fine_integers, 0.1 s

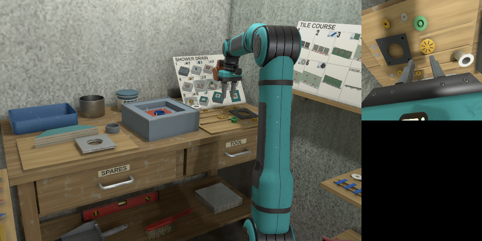R 670 -322 121, 1 1 -100, 5 100 1, 40. Camera -466 682 517, 79 -51 -34, -53 -85 3
67039,-32208,12085,716,31359,127,3976

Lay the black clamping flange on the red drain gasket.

65782,-39848,11630,1126,31358,6,3976
